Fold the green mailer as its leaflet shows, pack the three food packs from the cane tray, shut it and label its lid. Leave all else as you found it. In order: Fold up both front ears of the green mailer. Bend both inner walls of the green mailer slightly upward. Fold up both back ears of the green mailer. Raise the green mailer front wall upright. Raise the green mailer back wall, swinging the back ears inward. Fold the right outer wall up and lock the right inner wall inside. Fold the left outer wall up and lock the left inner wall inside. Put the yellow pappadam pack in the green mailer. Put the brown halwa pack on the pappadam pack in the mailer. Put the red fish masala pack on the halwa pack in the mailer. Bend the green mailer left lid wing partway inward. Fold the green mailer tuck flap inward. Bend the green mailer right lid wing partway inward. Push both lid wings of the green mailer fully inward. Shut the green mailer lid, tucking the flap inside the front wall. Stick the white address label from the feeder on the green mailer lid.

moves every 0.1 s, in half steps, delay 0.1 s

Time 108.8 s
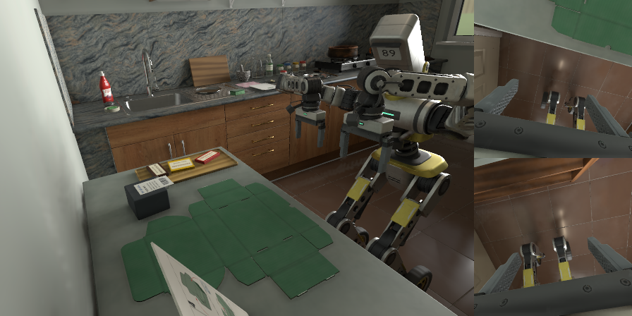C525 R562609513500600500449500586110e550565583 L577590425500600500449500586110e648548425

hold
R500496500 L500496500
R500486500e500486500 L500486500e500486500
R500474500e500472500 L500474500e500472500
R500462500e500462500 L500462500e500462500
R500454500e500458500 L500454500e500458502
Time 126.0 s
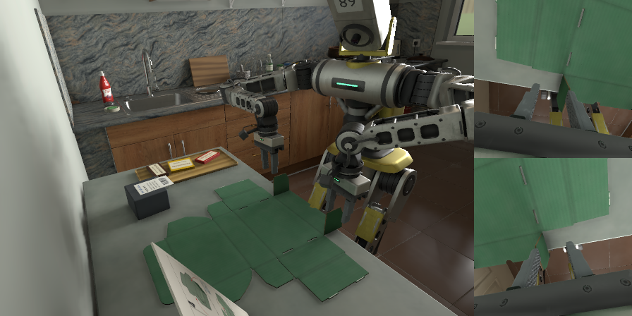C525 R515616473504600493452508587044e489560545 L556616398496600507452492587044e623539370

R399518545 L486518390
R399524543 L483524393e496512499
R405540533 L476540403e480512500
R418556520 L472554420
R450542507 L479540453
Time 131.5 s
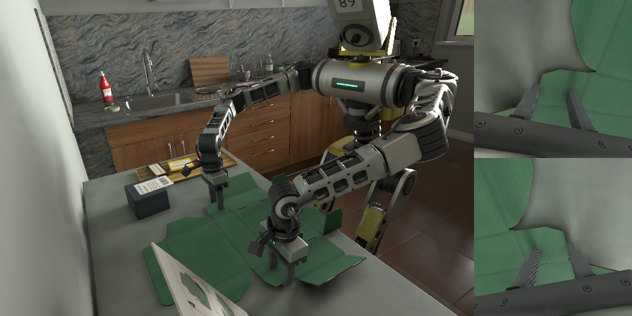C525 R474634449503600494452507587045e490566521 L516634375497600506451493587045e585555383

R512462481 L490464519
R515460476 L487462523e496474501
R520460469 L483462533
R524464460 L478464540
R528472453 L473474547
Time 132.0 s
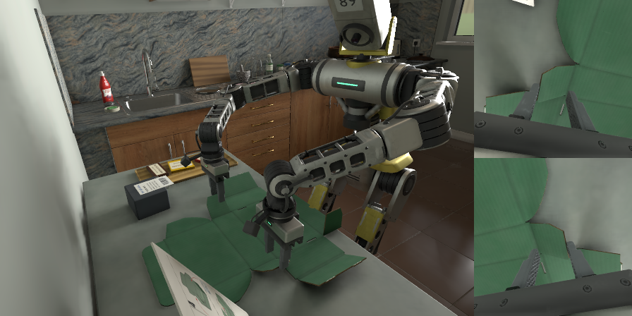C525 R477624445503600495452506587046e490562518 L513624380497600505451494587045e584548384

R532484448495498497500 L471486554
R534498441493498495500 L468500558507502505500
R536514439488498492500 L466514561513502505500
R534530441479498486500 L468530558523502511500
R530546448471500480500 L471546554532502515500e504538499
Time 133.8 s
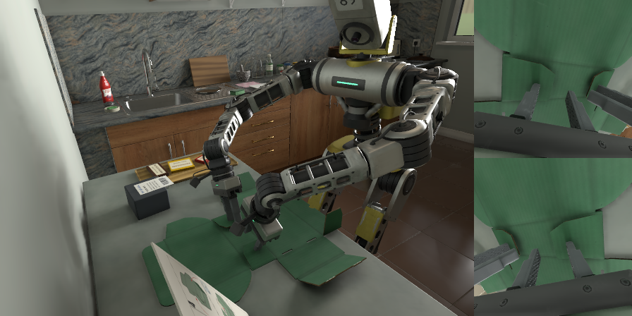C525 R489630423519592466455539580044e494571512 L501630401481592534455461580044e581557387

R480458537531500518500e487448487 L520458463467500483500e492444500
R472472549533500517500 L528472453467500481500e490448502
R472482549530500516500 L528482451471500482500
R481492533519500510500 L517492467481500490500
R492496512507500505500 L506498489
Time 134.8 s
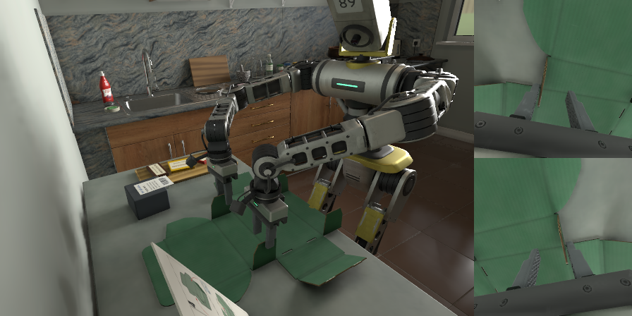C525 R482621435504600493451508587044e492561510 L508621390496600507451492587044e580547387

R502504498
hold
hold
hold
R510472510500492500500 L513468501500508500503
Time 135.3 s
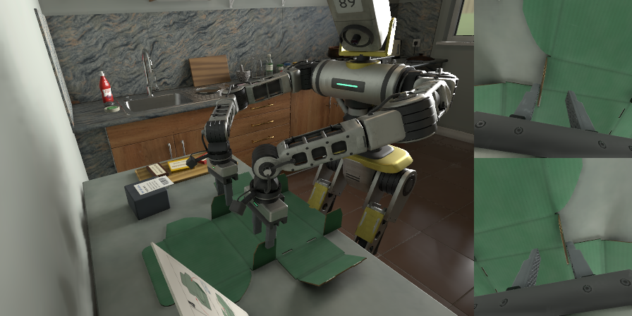C525 R483621434504600493451508587044e492562510 L508621390496600507451492587044e580547387

R522446518500482502503 L526442505500522502512
R538450516501462506500 L528452516500548508500
R556474510504442507503 L523482532498570511509e534488478
R565490506504430509500 L520498536499582513500e525492484
R566492504502426510503e501490494 L521500538499584513509
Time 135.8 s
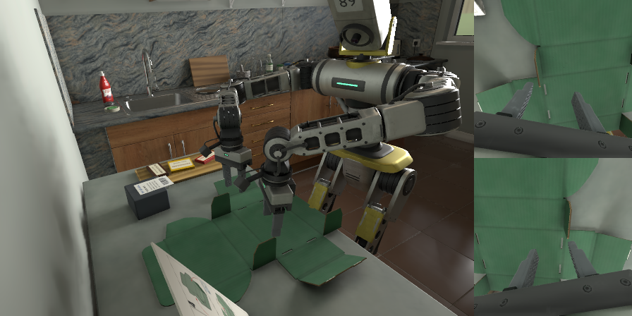C525 R494612438501600495421504561050e491557513 L514613396492599509498491600065e588541381

R568494503504424509500e502486489 L523500538499584513500
R568492501504424509503 L521496538499584513510
R568494503504426507500 L523500538501584512500
R568494503502428510500 L523504538501582512506
R571500505501430512500 L520524535499574513500
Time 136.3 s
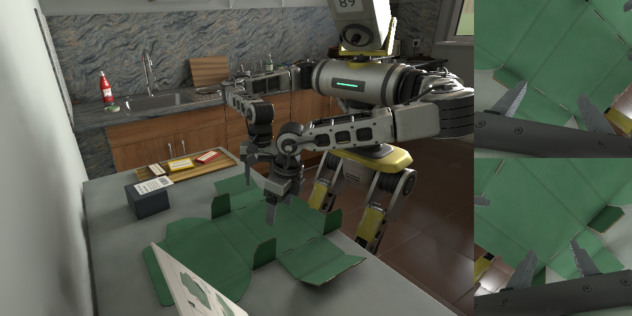C525 R513610439494600496400494495056e492554509 L520613406490598516569496572090e594543378

R574506508501434514504 L516548527498560511500
R575518514498446521500e503500487 L508574517499536504500e495534503
R574530520493458526500e512502473 L503590505e485540507
R572544527490476527500e517512466 L500586500e488540509
R566552530486492528500 L500572500e490540508
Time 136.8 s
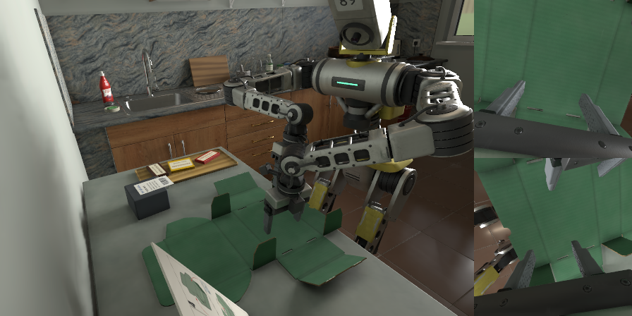C525 R532617443477596487416473453060e495555502 L522632410490598518587500549090e592553379

R563554533484500530500 L500550500e495524505
R558550532484500528500 L500536500
R535532519489500517500 L500530498
R509512504 L502530498500500500500
hold
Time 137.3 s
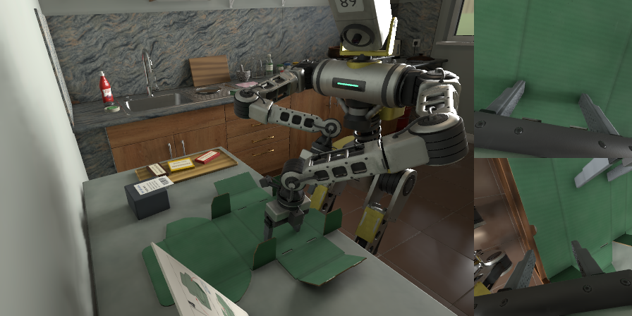C525 R544626449459588476423453457060e502562491 L522636410490598518587500549090e591556379

hold
hold
hold
R495500497500500500500
R493500497
hold
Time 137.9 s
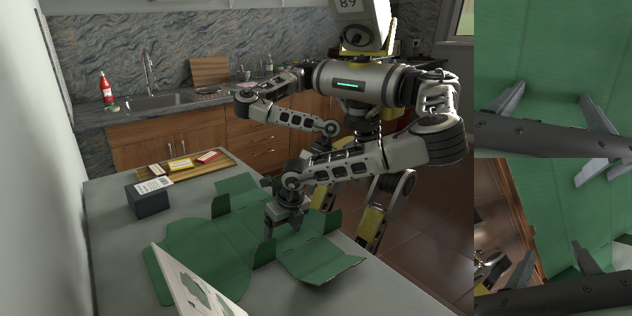C525 R544626449459588476423453457060e502562492 L522636410490598518587500549090e591556379

hold
hold
R489530498
R481556498500498500500
R476554495
R477532489
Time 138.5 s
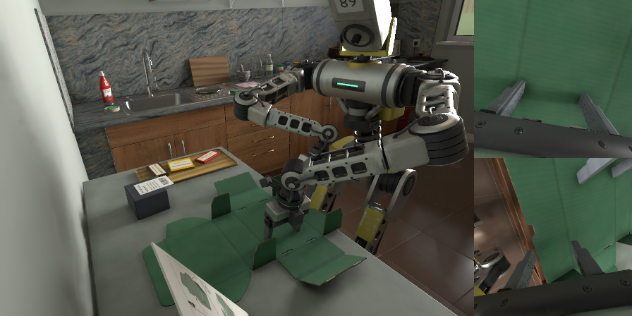C525 R541634449459588476423453457060e501566494 L522636410490598518587500549090e591556379

R481504490
R484480491502500498500
R481464490507500492500 L502530500
R476458485509500486500
R471458480513502477500
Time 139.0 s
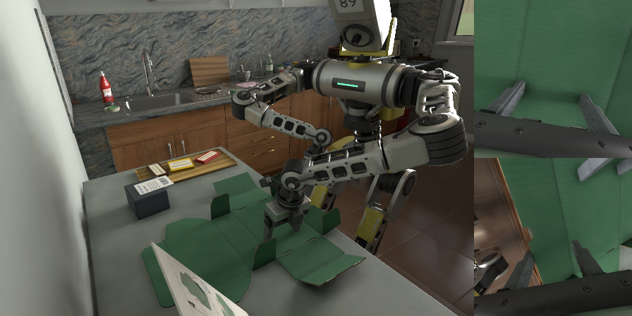C525 R538631448464591479421458454061e498562497 L522636410490598518587500550090e591556379

R464460477514502472500e477464534
R457466473514500470500
R455474471514500472500
R453490472515502474500
R455506473515500474500
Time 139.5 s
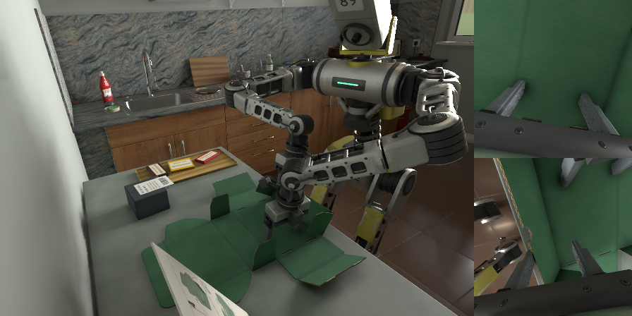C525 R530623443489599494414487450061e494556504 L522636410490598518587500550090e591556380

R467532481514500479500
R481554488509500484500
R492560493504500491500
R495558497
R497548497
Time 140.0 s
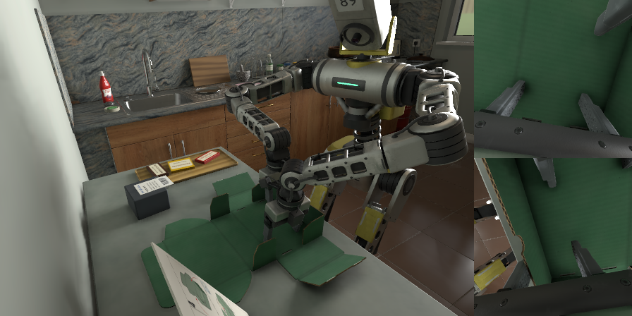C525 R524633440505600502414505450060e495564504 L522636410490598518587500550090e591556380

R498538498
R498524498
R498524498
hold
hold
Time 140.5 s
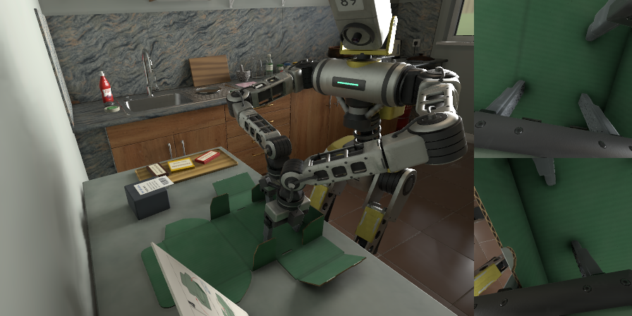C525 R524637440502600501414502450059e496565504 L522636410490598518587500550090e591556380

L502484502
L503438503
L496398501501498504500
Re504514499 L495394495500498500500e512444491
Re503506497 L479418468493500495500e493452506
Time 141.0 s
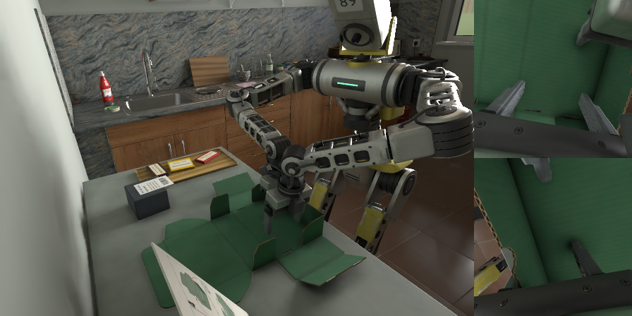C525 R524637440502600501414502450059e496565504 L522622410489598518587500550090e594547378

L462446439488500492500e471466517
L450476415483500489500
L449498407481500488500
L455520418483500489500
L465534436486500493500
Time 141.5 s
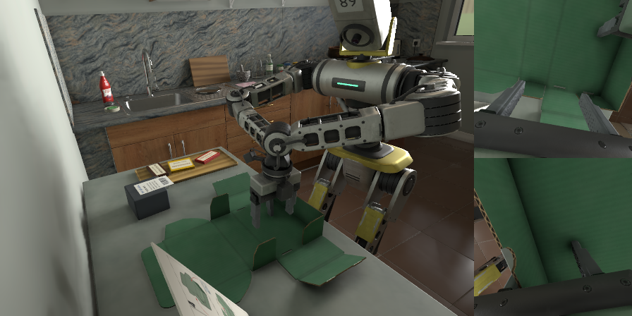C525 R524637440502600501413502450059e495565504 L512612392497600505587500550090e582544385

L480530464
hold
hold
hold
hold
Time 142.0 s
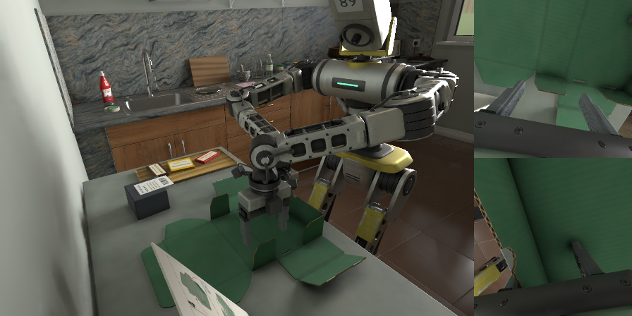C525 R524637440502600501413502450059e495565504 L509616386499600500587500550090e579547387

hold
L497506497
L495508495
hold
hold
L497508497
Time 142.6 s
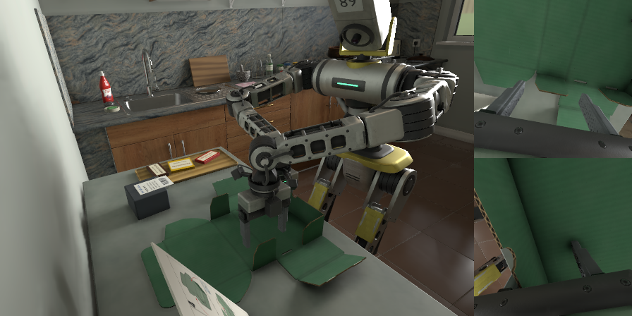C525 R524637440502600501413502450059e495565504 L508616386499600500587501550090e579547387

L497528497
L497550497
L504554501500498498500
L510542506500498498495e504508499
L514512507
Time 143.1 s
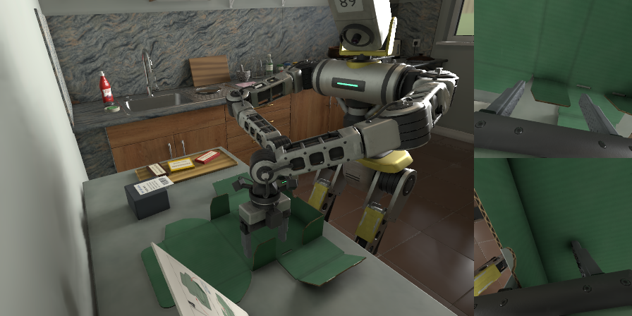C525 R524637440502600501413502450059e495565504 L510626386500600500586500551085e579552388

L514486507500500500496
L518474508
L523474513502500500491
L531476518
L540482522503500495488
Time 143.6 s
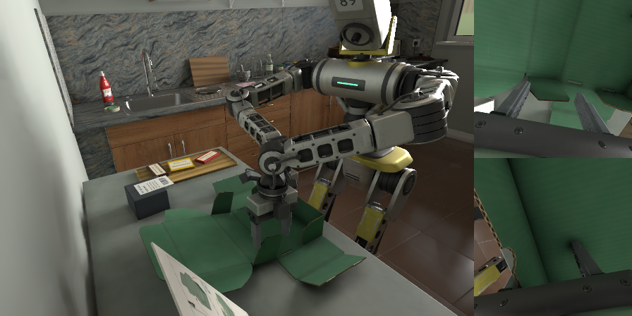C525 R524637440502600501413502450059e495564504 L514618389497600499586503551074e585546383

L549494528
L554504531503500493493
L556514531e531492483
L554524529e530494485
L549532526
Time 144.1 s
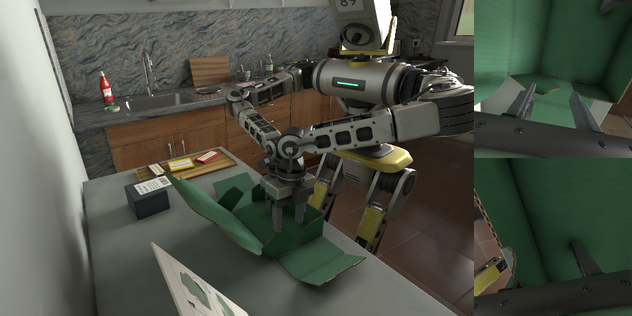C525 R524637440502600501413502450059e495565504 L526616396498600498586503551057e594542378

L542536523
L528536514
L512534508
L503532505
R498522498505500493500 L499534506
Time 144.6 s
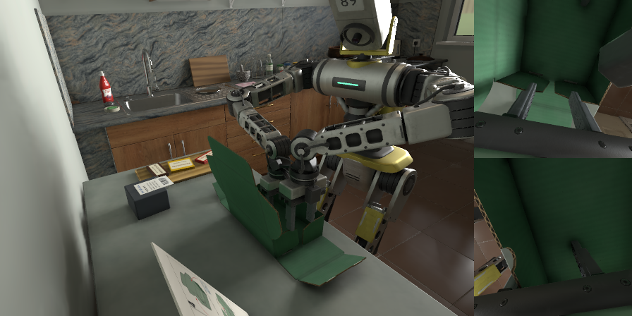C525 R524637440502600501413502450059e496565504 L533620401498600498586503551055e597542376

hold
L500532498505502495500
hold
hold
R500492500
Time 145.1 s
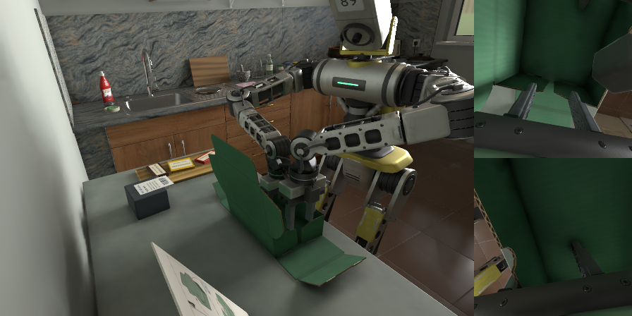C525 R524637440502600501413502450059e496565503 L532620401498600499586503551054e596543376

R503460503
R504424501
R502408500
R494406501500504498500e488448511
R484414510498514500487e485450524
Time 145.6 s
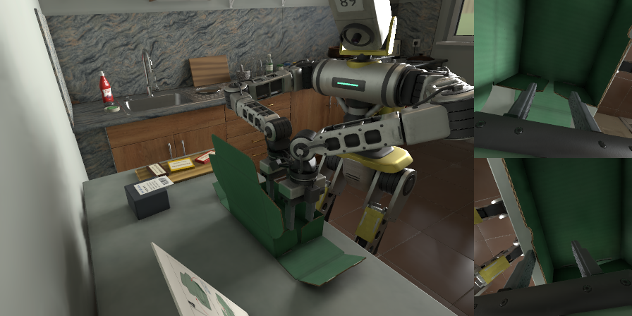C525 R525618441504600502413505451060e493556505 L532620401498600499586502551054e597543376

R458444532493540504500e476466559
R434478554487564505484e470488597
R418500565483576506500e474496614
R416508566481580506488
R417510568481582508500
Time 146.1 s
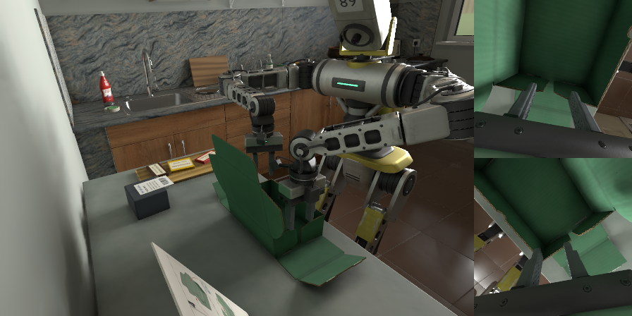C525 R509610455496599488400497505024e487551530 L532620401498600499586502551054e597543376

R417508568483580508488
R415508570483580506500
R413510570483580506488
R413518570481578508500
R414528566478570513500e526504580
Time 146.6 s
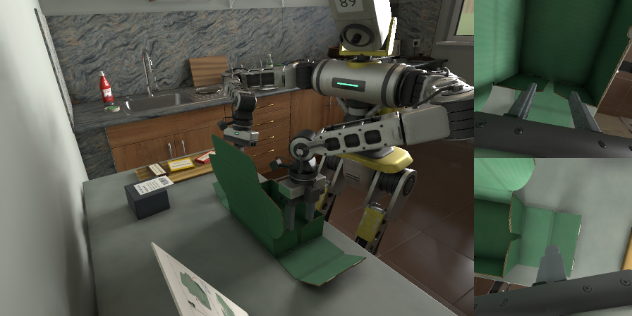C525 R486612475477595481431498572000e491554556 L532620401498600499586502551054e597543376

R421552552476548522500
R434570535479524527500
R463554516488508519500
R486522503
hold
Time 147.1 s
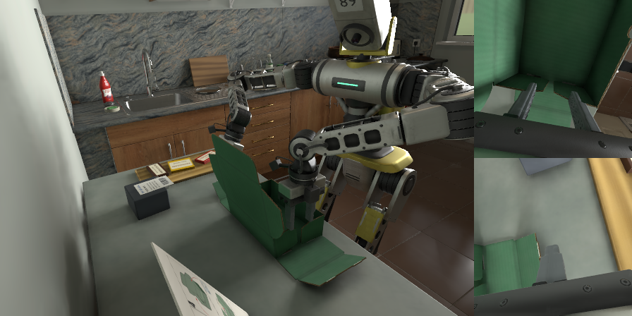C525 R473623484457586474449501586000e495557567 L532620402498600499586502551054e597543376

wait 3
R499504496
hold
hold
R497504497
hold
R497508497
R503530493500502500500
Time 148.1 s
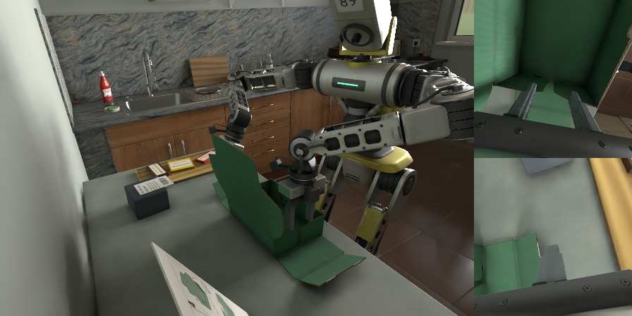C525 R474624483457586474449500586000e495558567 L532620402498600499586502551054e597543376

R508550490
R513534483
R513500475
R517472466
R520458459502500500514
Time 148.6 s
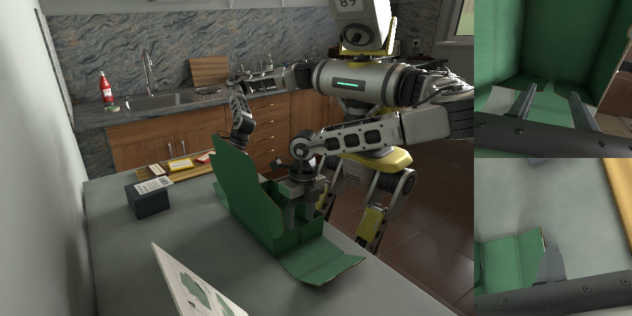C525 R477627479456586475450500587000e493561561 L532620402498600499586502551054e596543376

R526454449
R527454447500500498534
R526454449e483484452
R524452452500500500517
R524458450
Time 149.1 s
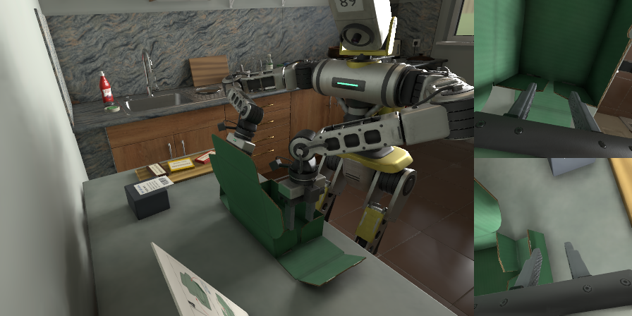C525 R484614467456586475451500587056e489558549 L532620402498600499586502551054e596543376

R527466445500500498512
R528478441
R529490438500500500500
R528506441
R527520445e504510436
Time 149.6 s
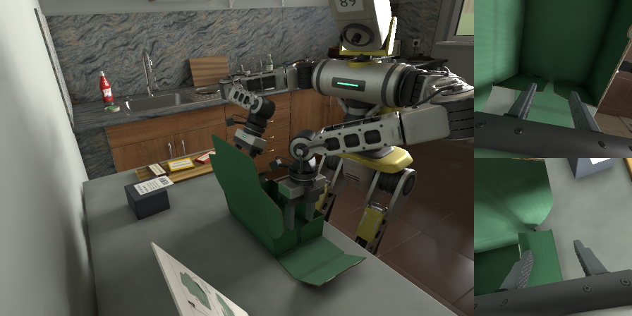C525 R493608452456586475451500587067e488558532 L532620402498600499586502551054e596543376

R524534452e506512445
R520540459500500500503
R510546473
R505548485502498498486
R500546492
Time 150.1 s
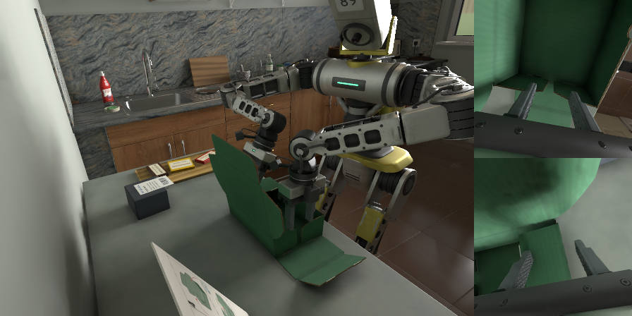C525 R497618443456586475450501587054e490563521 L532620402498600499586502551054e596543376

R499546496502500500484
R496544501500500500500
R497544503498498500490
R492540508497500503500
R494542510497500505490 L502532498
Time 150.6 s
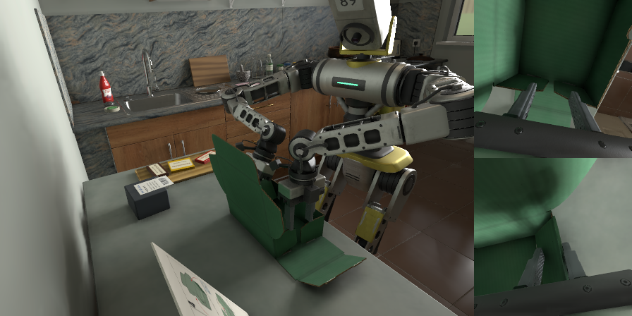C525 R497626444454585472450501587032e490567523 L532620401498600499586502551054e596543377

R492538512501500504490e500510510
R490538512504500499490e499504506
R491538514505500497490e500508510
R489538517507502496490
R491534514508502498490
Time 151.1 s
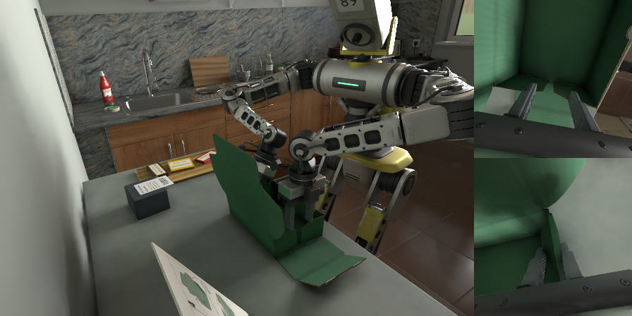C525 R496628445453582469449503586024e490568525 L532620401499600500586501551054e596543377

R491532514508502498490
R492540512508502498490
R492552512508502498490
R494560510
R495558507
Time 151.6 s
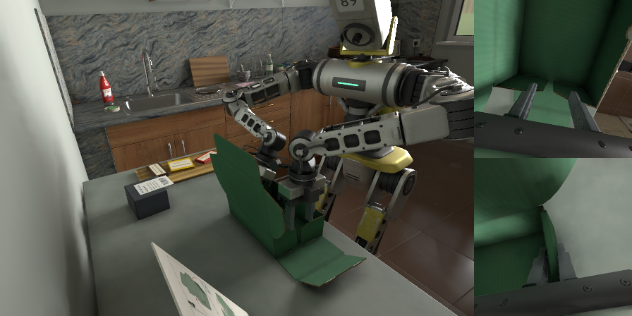C525 R496632446451582470450502586015e491570525 L532620402499600500586501551053e596543377

R495550507
R495552507
R495554507507502496490
R495552505503500497508
R495552505504498501500
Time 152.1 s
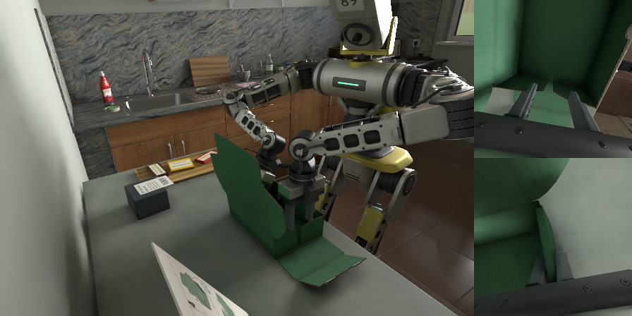C525 R496633446453584472451501587012e491571525 L532620402499600500586501550053e596543377

hold
R493546506505502505500
hold
hold
R495506497500500500500 L495506497
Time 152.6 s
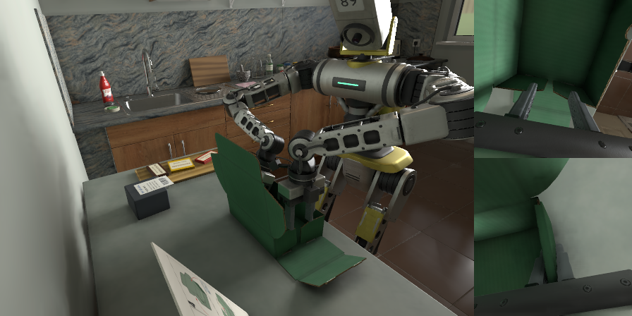C525 R496634446455586474450500586012e491571524 L532620402500600500586500550053e596543377

hold
hold
hold
R498508498
R498510500499500504506
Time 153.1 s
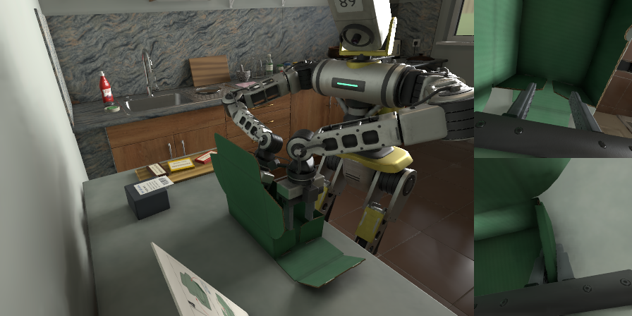C525 R496633446457586475450500586012e491570524 L532619402500600500586499551056e596543377

R495526507505502511500 L501520496
R491546514511502520512 L505534495
R492550518513502522500 L507538496
R494550520514502515500
R496550517511502514500 L507536496500500498500
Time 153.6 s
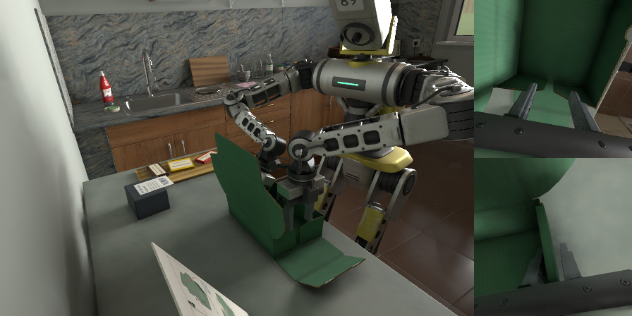C525 R494634447450584481450490586024e492571521 L532620401499600500586501551053e596543377

hold
hold
hold
L509496496
L510460492500492500493
R497504497500500500500 L491506498500500502500
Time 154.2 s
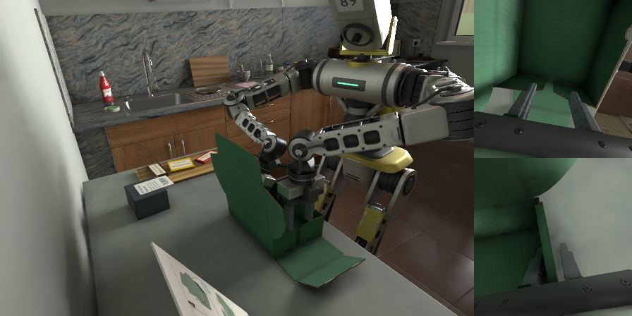C525 R495634447450585482450488586024e492571521 L533618401500600500586500551056e598542376

hold
hold
hold
L500502500500500500500
R497508503499500504491
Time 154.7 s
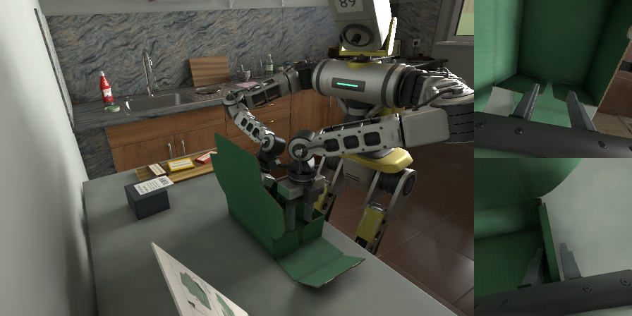C525 R495633447452586482449489586024e492571520 L532619401499600500586500551046e597544376

R497504503495502503500
R497500503488502503489
R498496502484500502500
R497494503484500503500
R497496503
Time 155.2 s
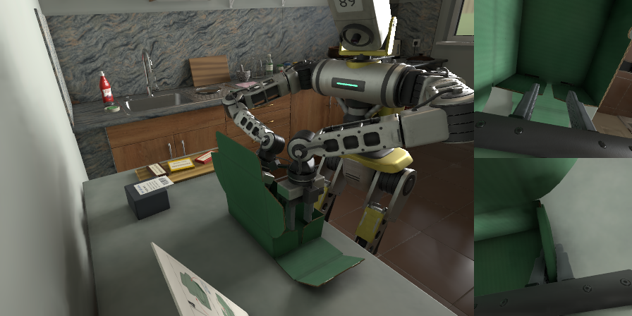C525 R495632447453584475450498587010e491571525 L532620401500600500586500551046e596544376

R496500501497500505497
R496514501
R496528501
R496536501
R498540502 L498502498
